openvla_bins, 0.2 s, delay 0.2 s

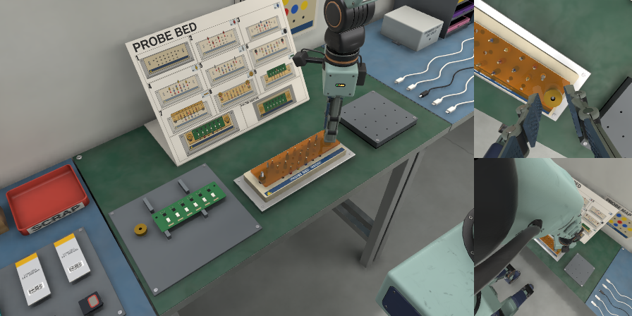R 214 -70 893, 6 69 72, 13 -72 68, 35. Base. Camera 690, -5 -69 -72

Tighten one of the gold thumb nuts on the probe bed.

128 129 129 125 85 83 64 128 128 128
